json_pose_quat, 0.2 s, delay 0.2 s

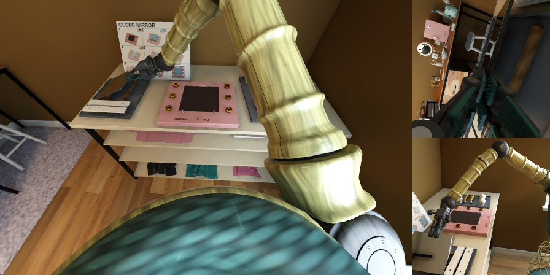R 949 120 100, 36 85 -38, -15 -35 -93, 4. Base. Head -19 52. Camera 122 -24 521, 58 -20 -79, -33 -95 0
{"arm": {"position": [0.949, 0.120, 0.100], "rotation": [0.547, -0.813, 0.165, -0.110], "gripper": 0.004}, "base": [0.000, 0.000, 0.000], "head": [-0.333, 0.913]}

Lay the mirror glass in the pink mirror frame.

{"arm": {"position": [0.920, 0.068, 0.141], "rotation": [0.567, -0.801, 0.159, -0.113], "gripper": 0.000}, "head": [-0.332, 0.913]}
